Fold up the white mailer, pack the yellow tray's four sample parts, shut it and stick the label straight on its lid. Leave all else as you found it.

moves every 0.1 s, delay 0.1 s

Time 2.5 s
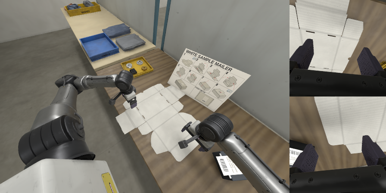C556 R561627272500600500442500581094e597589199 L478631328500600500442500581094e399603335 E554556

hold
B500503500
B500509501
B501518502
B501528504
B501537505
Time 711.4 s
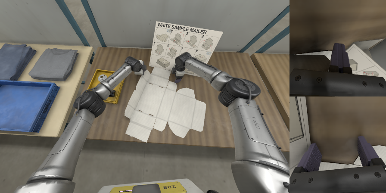C566 R560663364505600501508500400078e593593294 L497656375538583540501457590000e436608288 E496566

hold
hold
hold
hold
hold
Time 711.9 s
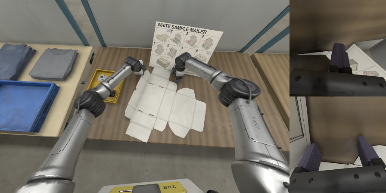C566 R560663364505600501508500400078e593593294 L497656374538584539501457590000e436607288 E496566

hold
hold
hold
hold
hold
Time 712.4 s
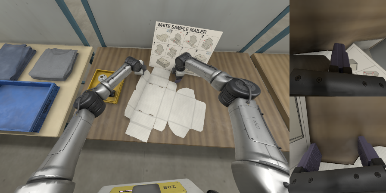C566 R560663364505600501508500400078e593593294 L497656375538583540501456590000e436608288 E496566

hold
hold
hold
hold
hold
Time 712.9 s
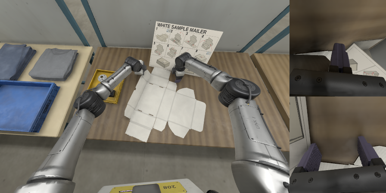C566 R560663364505600501508500400078e593593294 L497656375538584540501457590000e436608288 E496566

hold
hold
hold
L504501508
L508502514
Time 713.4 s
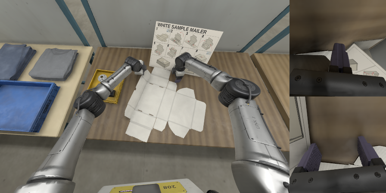C566 R560663364505600501508500400078e593593294 L497656375538584539501457590000e438607288 E496566

L512505510
L511508501
L507509494
R497501498 L502508492
R496500497 L499506490501498500500
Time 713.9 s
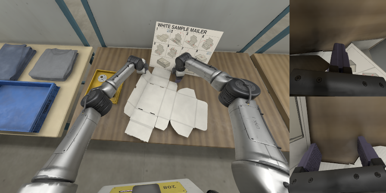C566 R561663364506600501508500400077e594593294 L501657377538584540501457590000e443606288 E496566

L498505487501498500500e481506497
R497500498 L497505484501498500500
R497501498500501500492 L497505483501498500500
R496500497 L498505482501498500500
R496500497 L498505481501498500500
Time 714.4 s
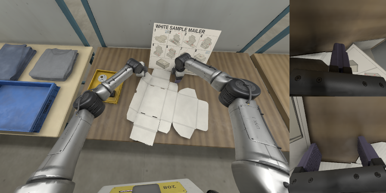C566 R560663363506600501508500400077e594593294 L498657371537584541498457590000e432609286 E496566

R496500497 L498505480501497500500
R496500497 L498504480
R494500497 L497501483501498500500
R488500498 L497501486501498500500
R484500499 L498501487500498500500
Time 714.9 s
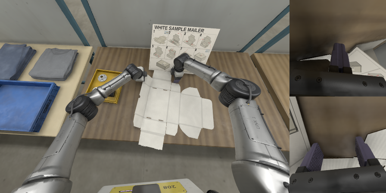C566 R557663362506600501507500400069e593593294 L497658361535583542495456590000e423613283 E496566

R485501499 L498501489
R488501500 L500502492501499500500
R490500500 L501502494501499500500
R493500500500499501500
R497501499
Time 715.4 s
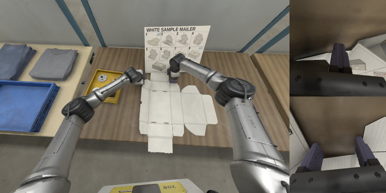C566 R550663362506600501507500400069e590594295 L496658356535583543493457590000e420614281 E496566

hold
hold
hold
hold
hold
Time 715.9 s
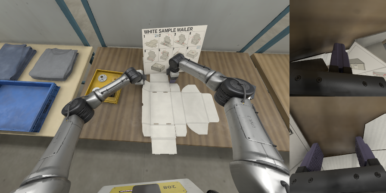C566 R550663362505600501508500400069e589594295 L496658356535583543493456590000e420615282 E496566

hold
hold
hold
L500500500
hold
